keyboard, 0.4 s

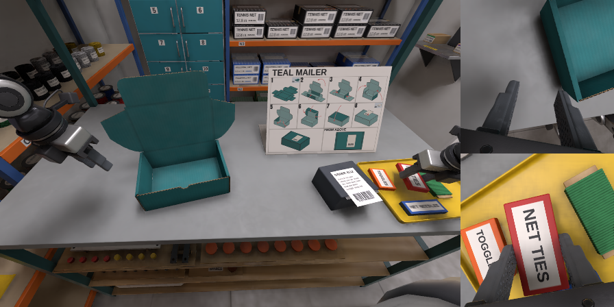R 559 446 350, 8 94 33, 97 0 -23, 48. L -323 339 304, 15 97 19, 95 -9 -29, 40. Base. Head -15 45. Camera 501, 0 71 71, 100 0 0

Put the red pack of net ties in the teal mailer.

R> a96 r52 w1 q3 x10
